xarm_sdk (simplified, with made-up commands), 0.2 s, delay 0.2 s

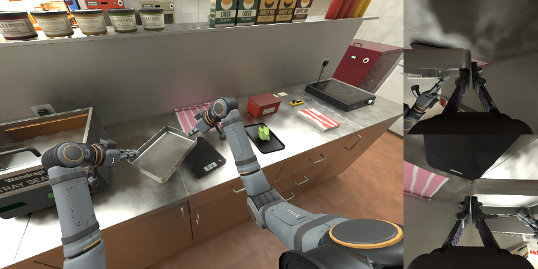R 626 -185 1002, 49 40 -77, -63 78 0, 2. L 601 55 999, 46 -57 -68, 78 63 0, 2. Camera 133 -33 1457, 69 -29 -67, -38 -92 0
right.set_servo_cartesian([625.6, -184.7, 1001.9, 179.8, 39.3, -141.3])
right.set_gripper_position(20)
left.set_servo_cartesian([601.2, 54.7, 999.3, 179.6, 47.2, 128.4])
left.set_gripper_position(18)

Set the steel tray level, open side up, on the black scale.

right.set_servo_cartesian([603.6, -242.7, 1008.9, 180.1, 38.9, -155.2])
right.set_gripper_position(1)
left.set_servo_cartesian([638.9, -5.8, 1007.8, 180.4, 48.4, 115.0])
left.set_gripper_position(3)
